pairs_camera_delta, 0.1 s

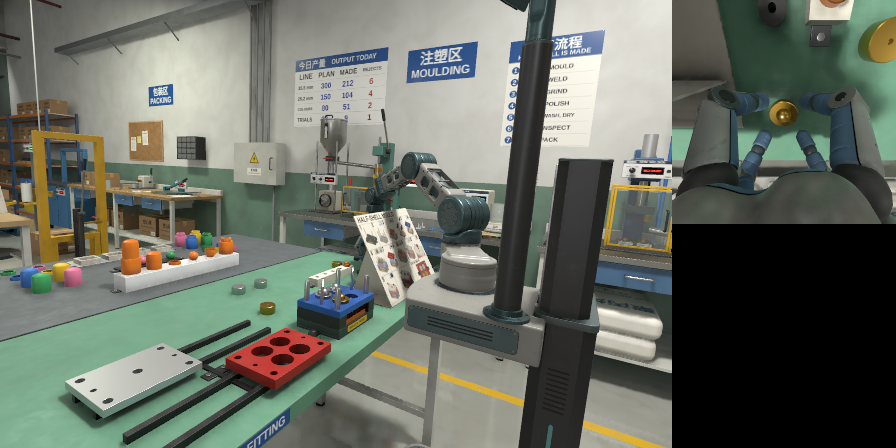R 153 141 1566, -4 99 14, -21 -15 97, 60, tips 0 -39 157, 39 0 157, 0 39 157, -39 0 158. Base. Camera 1207, 5 -99 -15

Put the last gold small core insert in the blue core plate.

position x=-1 y=+17 z=+3 rotation rx=+0.2 ry=+0.0 rz=+0.1 thumb thumb_x=+0 thumb_y=+0 thumb_z=+0 index index_x=+0 index_y=+0 index_z=+0 middle middle_x=+0 middle_y=+0 middle_z=+0 ring ring_x=+0 ring_y=+0 ring_z=+0 | base forward=+0 left=+0 turn_left=+0.0
